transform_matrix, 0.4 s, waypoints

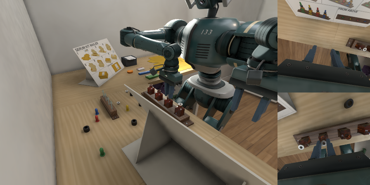R 297 43 95, 0 0 -100, 0 -100 0, 18. L 292 362 194, 1 0 -100, 0 -100 0, 47. Base. Camera 708 501 454, -41 -77 -49, -87 49 -4
right matrix: 1.000 -0.004 0.004 0.297 -0.004 -1.000 -0.002 0.043 0.004 0.002 -1.000 0.095; gripper: 0.018
left matrix: 1.000 0.005 0.008 0.292 0.004 -1.000 0.002 0.362 0.008 -0.002 -1.000 0.194; gripper: 0.047
base: 0.000 0.000 0.000

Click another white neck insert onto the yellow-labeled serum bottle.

right matrix: 1.000 -0.004 0.004 0.297 -0.004 -1.000 -0.001 0.043 0.004 0.001 -1.000 0.093; gripper: 0.029
